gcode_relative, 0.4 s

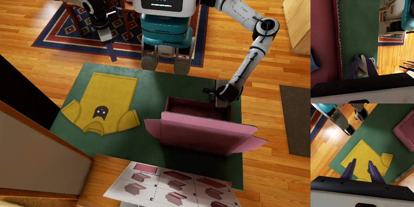R 410 -190 272, 0 0 -100, 82 57 0, 48. L 390 337 50, -52 -9 -85, -83 -15 53, 26. Base. Camera 968 180 903, -46 -15 -87, -22 97 -5

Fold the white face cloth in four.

T2 G91 G1 X-8.0 Y-1.5 Z-11.7 A-0.5 B0.2 C0.0 S23.5
